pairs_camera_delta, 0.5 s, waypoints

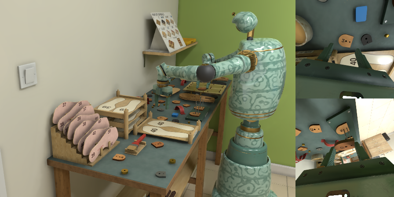R 355 -75 1941, -25 91 -33, 85 4 -52, 58. L 83 42 1750, -2 95 30, 77 21 -61, 67. Base. Camera 645, 2 -95 -30

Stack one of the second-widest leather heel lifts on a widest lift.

R: position x=+2 y=+1 z=-10 rotation rx=+3.1 ry=-10.0 rz=+3.6 grip=-10 | L: position x=+0 y=+0 z=+0 | base forward=+0 left=+0 turn_left=+0.0
